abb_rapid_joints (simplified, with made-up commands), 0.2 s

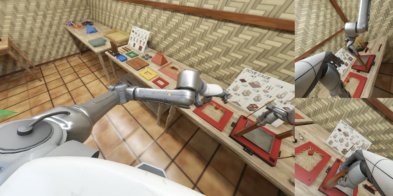R joints 86 94 -122 123 32 -48 108, 555 -495 233, -1 2 -100, 86 -51 -2, 21, tips 15 31 136, 26 67 136, 7 68 136, -11 81 131. L joints 57 19 -60 118 33 -63 36, 515 -200 327, 14 -31 -94, -40 85 -34, 104, tips 9 10 133, 25 -112 135, 6 -113 135, -11 -113 131. Torso joints 820. Base. Camera 129 20 734, 61 20 -77, 31 -95 0
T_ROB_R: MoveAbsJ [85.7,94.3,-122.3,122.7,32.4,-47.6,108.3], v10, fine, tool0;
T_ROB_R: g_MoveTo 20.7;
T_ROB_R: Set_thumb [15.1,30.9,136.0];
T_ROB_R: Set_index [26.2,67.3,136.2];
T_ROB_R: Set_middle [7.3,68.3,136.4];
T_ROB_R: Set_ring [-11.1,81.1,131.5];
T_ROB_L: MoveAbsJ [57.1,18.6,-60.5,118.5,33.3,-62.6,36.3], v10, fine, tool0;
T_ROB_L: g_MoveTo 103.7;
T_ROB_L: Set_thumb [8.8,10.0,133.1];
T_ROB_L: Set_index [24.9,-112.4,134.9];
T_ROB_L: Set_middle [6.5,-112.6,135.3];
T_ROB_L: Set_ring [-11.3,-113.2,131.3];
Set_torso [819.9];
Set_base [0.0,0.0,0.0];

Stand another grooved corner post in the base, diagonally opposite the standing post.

T_ROB_R: MoveAbsJ [85.7,94.3,-122.3,122.8,32.5,-47.7,108.3], v10, fine, tool0;
T_ROB_R: g_MoveTo 20.4;
T_ROB_R: Set_thumb [15.3,32.7,136.1];
T_ROB_R: Set_index [26.0,68.2,136.4];
T_ROB_R: Set_middle [7.2,69.1,136.6];
T_ROB_R: Set_ring [-11.1,82.6,131.5];
T_ROB_L: Set_thumb [8.8,9.9,133.1];
T_ROB_L: Set_index [24.9,-112.5,134.8];
T_ROB_L: Set_middle [6.5,-112.5,135.3];
